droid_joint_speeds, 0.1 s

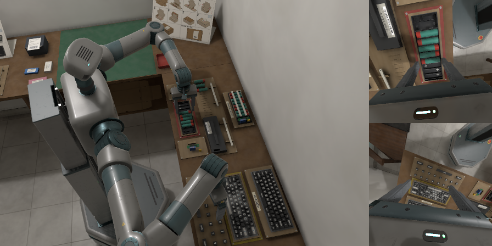R joints 44 100 -27 124 -74 100 -151, 356 -531 1049, 0 0 -100, 0 100 0, 128. L joints 82 29 -94 119 -100 86 -11, 489 83 839, 0 0 -100, -98 20 0, 76. Torso joints 667. Base. Camera 120 -959 2191, 20 57 -80, 93 -37 -4

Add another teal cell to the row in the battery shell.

[0.00, -0.02, 0.02, 0.00, 0.00, 0.02, 0.02, 0.00, 0.04, 0.32, 0.04, -0.29, 0.08, -0.03, -0.62, 0.40, -0.001, 0.000, 0.000, 0.00]
